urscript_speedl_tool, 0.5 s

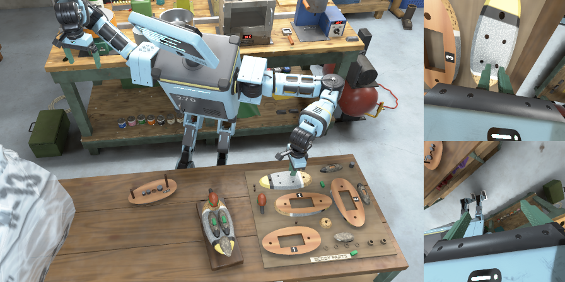R -518 777 1140, 0 100 0, -96 0 27, 110. L 328 1165 883, 0 100 0, -14 0 99, 17. Base. Camera 1221, -1 74 67, 100 1 0

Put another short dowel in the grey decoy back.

speedl(in_tool([0.000, 0.000, 0.000, 0.00, 0.00, 0.00]), a=5) # right
rq_move(0) # right
speedl(in_tool([0.022, -0.107, -0.018, -0.01, -0.01, -0.62]), a=5) # left
rq_move(213) # left
set_base([0.000, 0.000, 0.000])
